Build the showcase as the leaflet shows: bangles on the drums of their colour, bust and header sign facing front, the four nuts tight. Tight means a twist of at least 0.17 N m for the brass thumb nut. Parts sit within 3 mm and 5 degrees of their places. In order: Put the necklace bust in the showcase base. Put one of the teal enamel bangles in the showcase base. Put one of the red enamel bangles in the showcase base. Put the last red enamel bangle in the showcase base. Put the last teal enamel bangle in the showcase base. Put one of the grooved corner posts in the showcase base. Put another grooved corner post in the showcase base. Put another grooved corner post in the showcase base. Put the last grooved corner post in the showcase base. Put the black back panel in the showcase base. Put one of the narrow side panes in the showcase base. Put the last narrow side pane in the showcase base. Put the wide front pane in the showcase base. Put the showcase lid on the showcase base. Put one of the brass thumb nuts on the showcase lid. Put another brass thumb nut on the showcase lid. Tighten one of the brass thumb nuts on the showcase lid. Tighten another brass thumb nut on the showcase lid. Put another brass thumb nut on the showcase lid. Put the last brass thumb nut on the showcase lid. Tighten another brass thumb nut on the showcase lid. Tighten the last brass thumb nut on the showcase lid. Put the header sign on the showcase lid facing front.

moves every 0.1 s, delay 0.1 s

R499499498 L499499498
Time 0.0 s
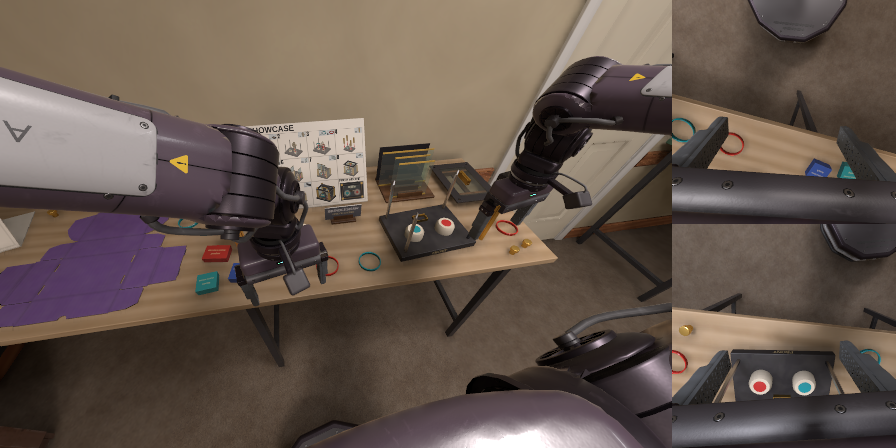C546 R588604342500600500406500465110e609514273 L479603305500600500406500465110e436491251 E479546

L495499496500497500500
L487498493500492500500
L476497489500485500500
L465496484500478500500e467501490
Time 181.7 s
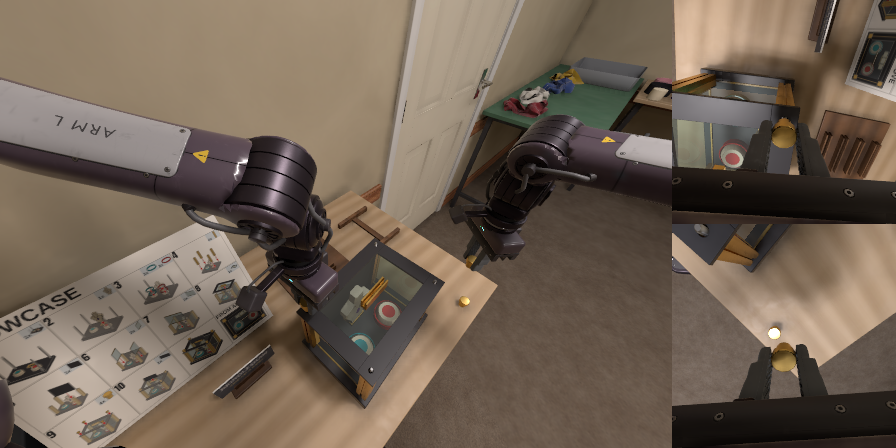C546 R575618330500600500487500599023e613531268 L486610301500600500424500565023e416515293 E503546

R468472481500478500500e487474499
R474482484499482500500
R482492489499487500500
R487497493500491500500
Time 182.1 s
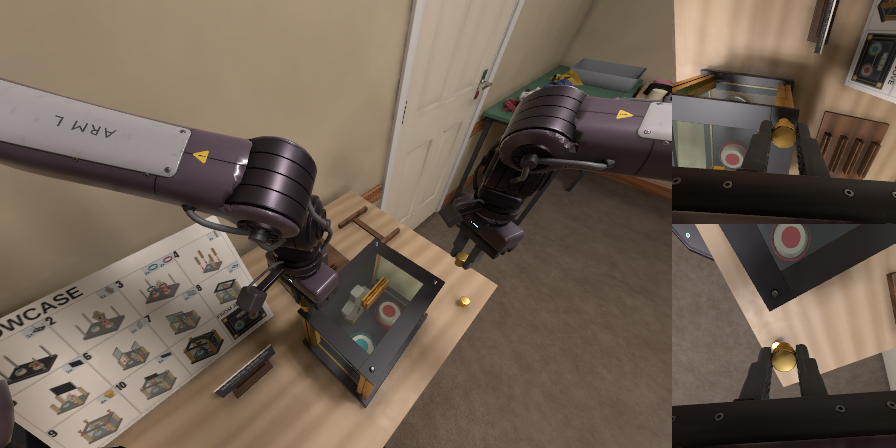C546 R563606323500600500457500590023e610520268 L486610302500600500424500565023e417515293 E503546

R487499493500492501500
R485500490500490501500
R482502488500487500500
R481504489500487500500
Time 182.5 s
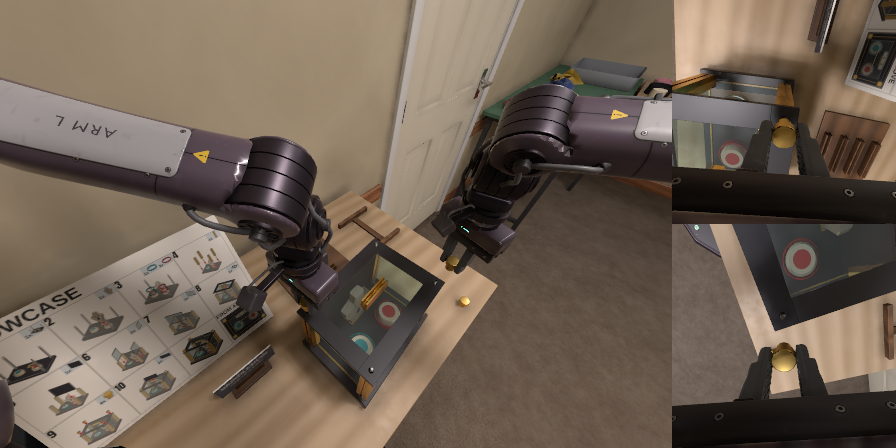C546 R556606319500600500444500583023e608519268 L486610301500600500424500565023e417515293 E503546

R487505493500491500500
R495505496500496500500
R498505498500498500500
R499504499
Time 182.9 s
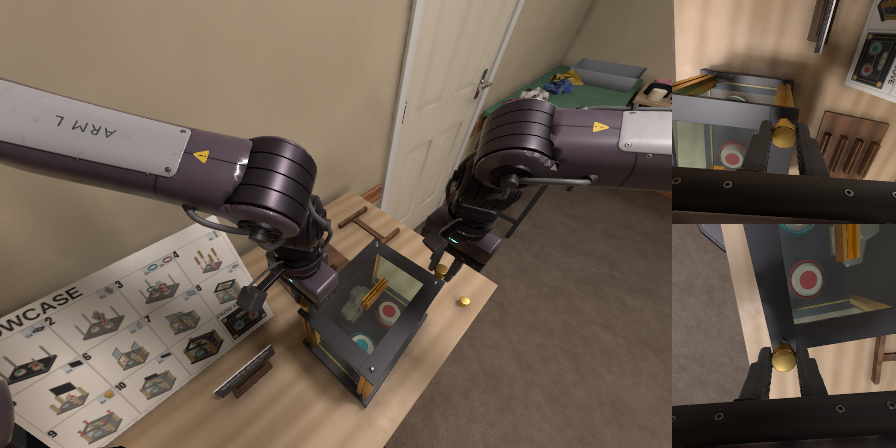C546 R551608316500600500433500574023e606519270 L486610301500600500424500565023e417515293 E503546

hold
hold
hold
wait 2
R501500498
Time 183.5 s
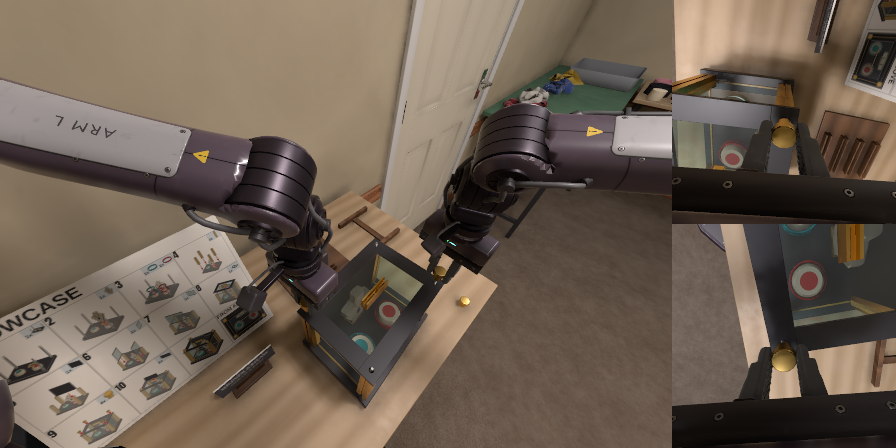C546 R551609316500600500433500574023e606520271 L486610301500600500424500565023e417515293 E503546

hold
hold
hold
R500504499 L500504499
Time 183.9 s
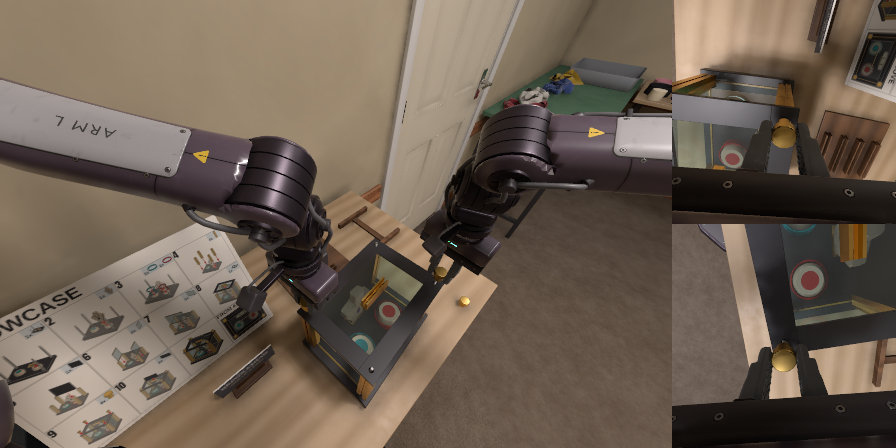C546 R551609316500600500433500574023e606520271 L486610301500600500424500565023e417515293 E503546

R500508499 L500507499
R500508499 L500507500
R500505499 L500505500
hold
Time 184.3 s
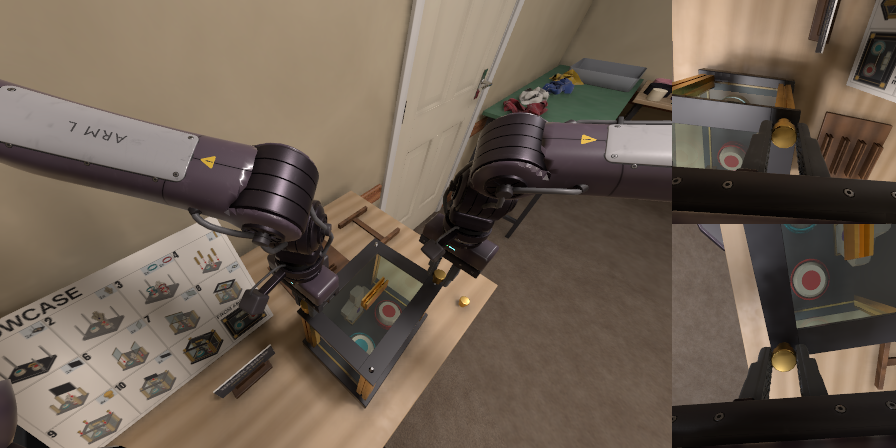C546 R551612316500600500433500574023e607521271 L486612302500600500424500565023e417516294 E503546

L500501499
hold
hold
R500501498500525500500 L500501499500525500500
R500501498500550500500e500505502 L500501499500550500500e503493496
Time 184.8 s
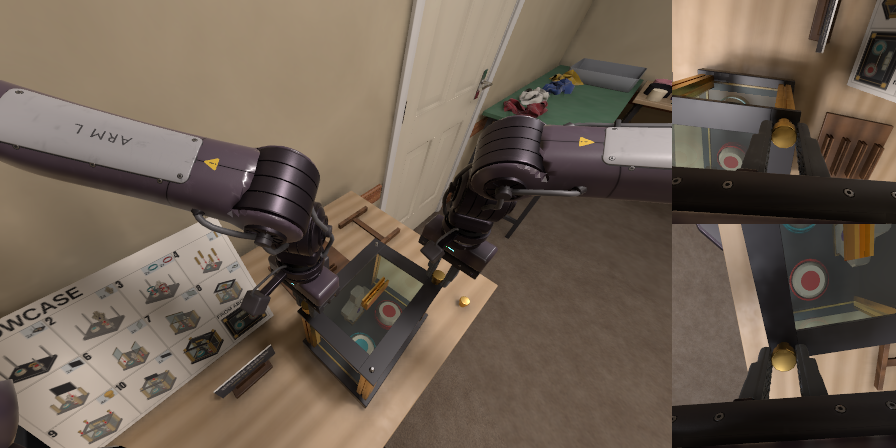C546 R552613316500600500433500574023e607521272 L487613302500600500424500565023e418517294 E503546

R501501498500558500500 L500501499500558499500
R501500498500559500500 L500501498500559499500e504491495
R500500498500559500500e499499501 L500501498500559500500
R500500498500559500500e497496501 L500501498500559500500
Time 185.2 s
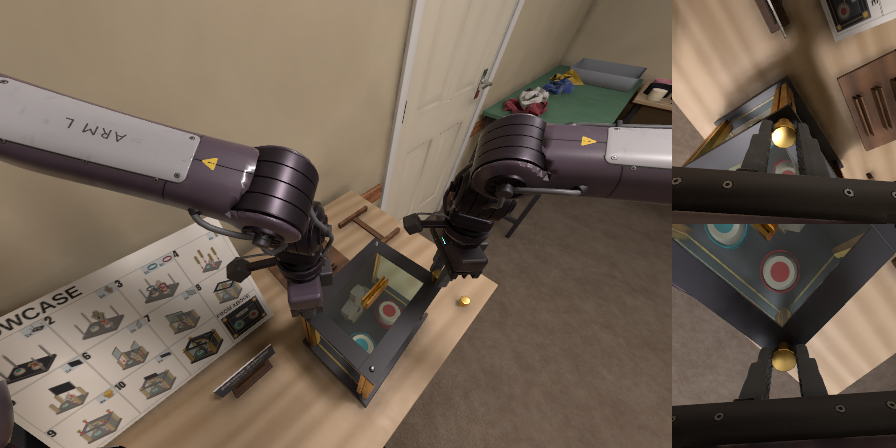C546 R552612316500600500507500600023e608523272 L487612302500600500494500600023e419513292 E503546

R500500498500559500500 L500501498500560499500
R500500498500559500500e500505503 L500501498500560500500
R500500498499559500500e496497502 L499501498500559500500
R500500498500558500500 L499501498500559499500e506490493
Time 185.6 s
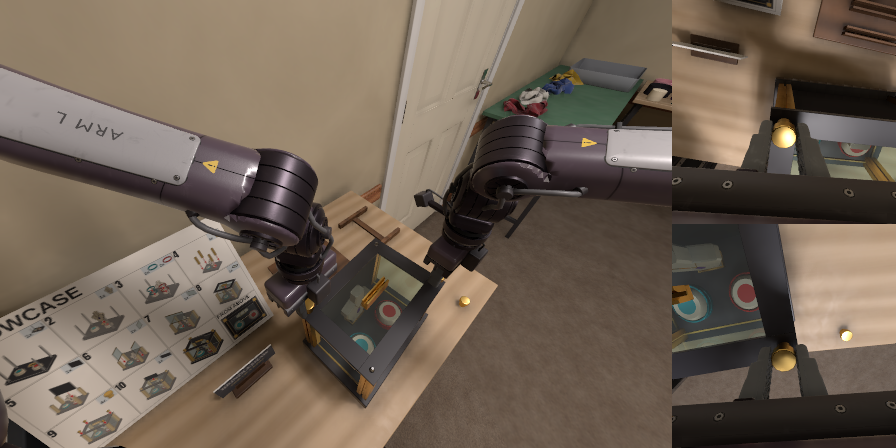C546 R551613316500600500582500557023e608524272 L487613301500600500574500567023e421509290 E503546

R500500498500558500500 L499500498500560500500
R500500498499559500500e499502503 L499500498500560500500
R500500498499559500500e496495501 L499500499500559500500
R500500498500559500500 L499500499500559500500
